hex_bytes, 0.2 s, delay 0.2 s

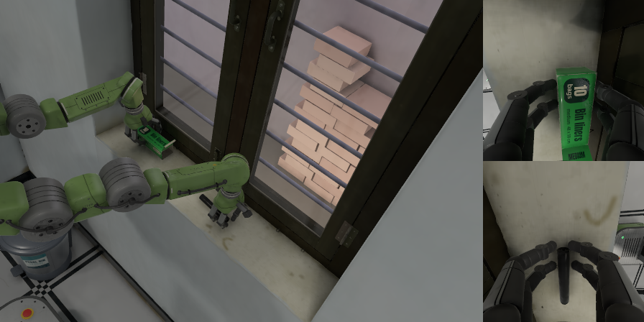R 106 1051 763, 2 100 8, -70 7 -71, 16, tips 18 -17 146, 18 15 146, -18 20 146, -18 -20 146. L -204 1038 1078, 14 98 15, 68 -21 70, 52, tips 19 50 146, 18 -18 147, -18 -16 147, -18 52 147. Camera 1069, 11 71 69, 99 -15 0

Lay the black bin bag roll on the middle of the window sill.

7FE80076C800800800B7F8008008008008008008007F37FD8008107FF7FA8207758008008005BC80087380080070F80380070F803800885801
